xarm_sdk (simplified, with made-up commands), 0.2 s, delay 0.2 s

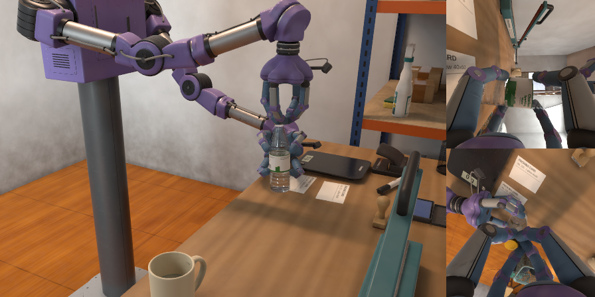R 768 -98 212, 0 0 -100, -20 -98 0, 6, tips 0 -21 176, 7 -9 171, 5 5 170, -8 15 170. L 762 -90 91, 30 -95 0, 66 21 72, 77, tips 0 47 177, 48 2 178, 0 -49 177, -50 -3 177. Camera 1124 -1132 530, -44 83 -35, 88 47 0
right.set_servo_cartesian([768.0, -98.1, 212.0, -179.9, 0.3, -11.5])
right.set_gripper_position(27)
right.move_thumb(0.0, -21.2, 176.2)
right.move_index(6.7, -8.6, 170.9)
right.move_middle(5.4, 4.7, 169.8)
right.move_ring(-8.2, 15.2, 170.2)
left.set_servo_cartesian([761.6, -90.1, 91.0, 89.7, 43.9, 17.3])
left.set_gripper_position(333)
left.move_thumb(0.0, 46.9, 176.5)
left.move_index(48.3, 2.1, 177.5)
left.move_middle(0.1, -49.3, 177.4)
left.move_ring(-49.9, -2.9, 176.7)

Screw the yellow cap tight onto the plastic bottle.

right.set_servo_cartesian([766.7, -95.5, 210.0, -179.9, 0.2, -11.4])
right.set_gripper_position(47)
right.move_thumb(0.0, -23.2, 176.2)
right.move_index(19.1, -4.8, 175.4)
right.move_middle(1.7, 19.2, 175.3)
right.move_ring(-18.0, 6.4, 174.1)
left.set_servo_cartesian([763.7, -93.0, 89.9, 91.1, 44.7, 18.6])
left.set_gripper_position(270)
left.move_thumb(0.0, 39.6, 174.5)
left.move_index(32.8, -12.2, 171.8)
left.move_middle(9.8, -33.6, 172.4)
left.move_ring(-33.3, 12.0, 171.7)
